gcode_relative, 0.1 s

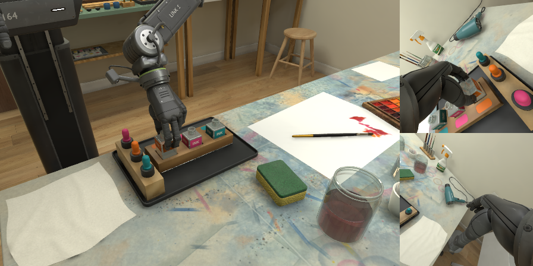R 570 -141 347, 0 0 -100, 100 0 0, 81, tips 13 -10 103, 18 89 104, 3 90 105, -11 90 102, -24 88 86. L 566 88 75, 0 0 -100, -99 11 0, 31, tips 12 -17 104, 20 -61 105, 5 -61 105, -8 -36 47, -18 -35 43. Base. Camera 1001 -169 442, -64 52 -57, 63 77 -1

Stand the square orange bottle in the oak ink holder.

T2 G91 G1 X0.6 Y-0.2 Z-3.2 A0.0 B0.0 C0.0 S16.4
